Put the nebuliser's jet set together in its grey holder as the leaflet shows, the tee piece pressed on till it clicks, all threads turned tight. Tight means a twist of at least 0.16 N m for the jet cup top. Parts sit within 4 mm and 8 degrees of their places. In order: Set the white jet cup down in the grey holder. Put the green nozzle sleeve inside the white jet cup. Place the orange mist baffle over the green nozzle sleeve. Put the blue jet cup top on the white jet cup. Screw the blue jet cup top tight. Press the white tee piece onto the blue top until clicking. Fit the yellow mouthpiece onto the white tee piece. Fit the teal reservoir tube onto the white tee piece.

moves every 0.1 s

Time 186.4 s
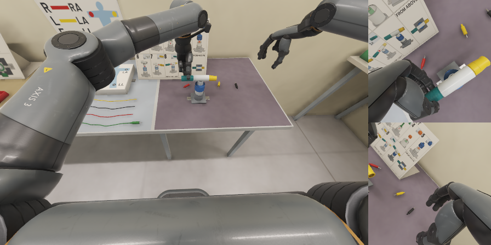C555 R585566375500600500471500596057t517510623i527583625m506584625r487540567e620521265 L504587376507577436504436423020t517474623i525437625m506437625r486458557e449534313

hold
L501500499500501500500
L502499499500501501500
L502499499
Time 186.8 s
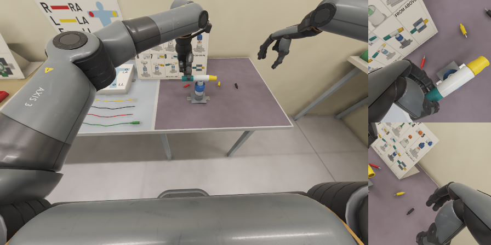C555 R585566375500600500471500596057t517510623i527583625m506584625r487540567e621521265 L504587376506577436503436423020t517474623i525437625m506437625r486458557e450534313

L501500500
hold
hold
Lt500494499i500504499
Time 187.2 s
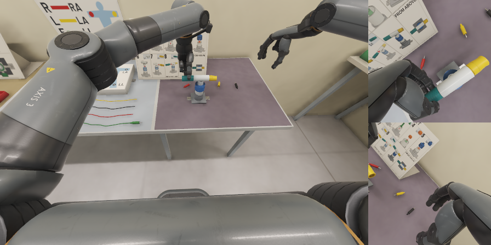C555 R585566375500600500471500596057t517510623i527583625m506584625r487540567e621521265 L505587376506577436504436423020t517474623i525437625m506437625r486458557e451534313

Lt500498500i500501500m500501500
Lt500501500i500499500m500499500
Lt500501500i500499500m500498500
Lt500502500i500498500m500498500
Lt500502500i500497500m500497500
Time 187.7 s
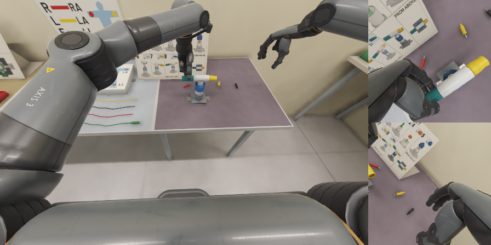C555 R585566375500600500471500596057t517510623i527583625m506584625r487540567e620521265 L505587376506577436504436423024t517476624i525436625m506435625r486458557e450534313

Lt500505500i501493500m500493500r500501502
Lt500503500i501493500m500494500r500501505
Lt500501500r500502506
Lt500499500r500501506
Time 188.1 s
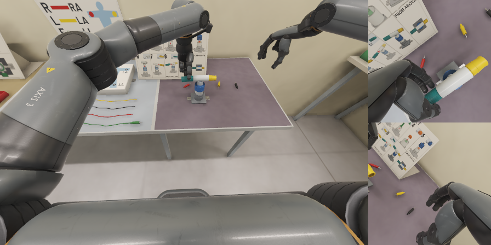C555 R585566375500600500471500596057t517510623i527583625m506584625r487540567e620521265 L505587376506577436504436423034t517479624i526429625m506429625r487459561e450534313

Lr500501505
hold
Lr500500502
hold
hold
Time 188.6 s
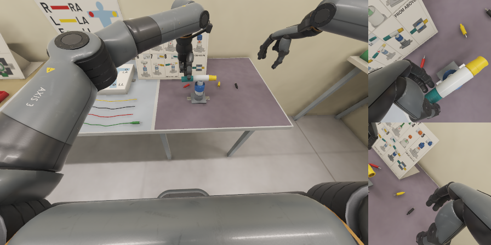C555 R585566375500600500471500596057t517510623i527583625m506584625r487540567e620521265 L505587376506577436504436423034t517478624i526428625m506428625r487460566e450534313

L499491507t500505500i500495500m500495500
L497481514t500510500i501490500m500489500
L491473512t500515500i501485500m500485500
L484469505t500514500i501487500m500487500
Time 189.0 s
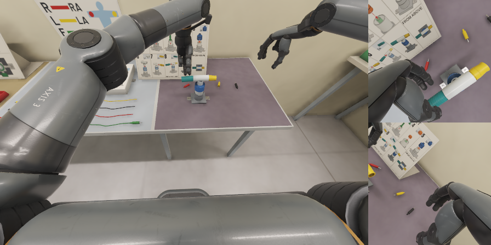C555 R585566375500600500471500596057t517510623i527583625m506584625r487540567e620521265 L503580380506577436504436423053t517487624i527418625m506418625r487460566e457533312

L474468496
L467470487e452479498
L464472482e448479494
L464471480e453482492
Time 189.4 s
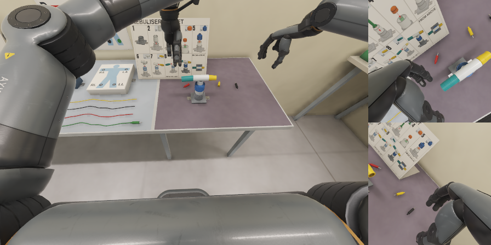C555 R585565375500600500471500596057t517510623i527583625m506584625r487540567e621521265 L491567376506577437504436423069t517496624i527410625m506411625r487460566e441524311

L469474482e462486490
L476481486
L485489491
L494494497
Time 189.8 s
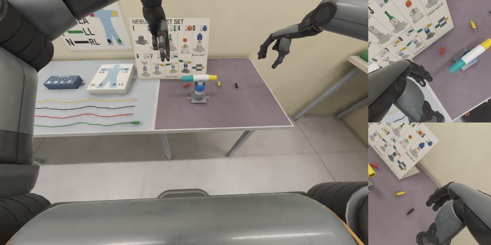C555 R585565375500600500471499596057t517510623i527583625m506584625r487540567e621521266 L480559370506577436504436423070t517497624i527410625m506410625r487460566e428520307

L499498500
hold
hold
hold
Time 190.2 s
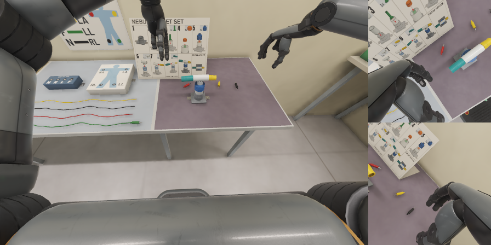C555 R585565375500600500471500596057t517510623i527583625m506584625r487540567e620521265 L480558370506577436504436423070t517497624i527410625m506410625r487460566e428520307

hold
hold
hold
hold
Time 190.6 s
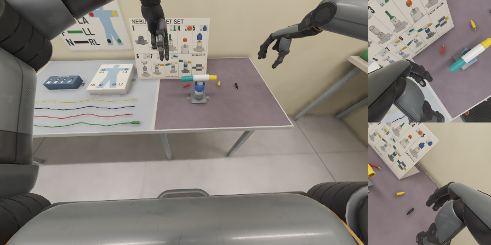C555 R585565375500600500471500596057t517510623i527583625m506584625r487540567e620521265 L480558370506577436504436423070t517497624i527410625m506410625r487460566e428520307

hold
hold
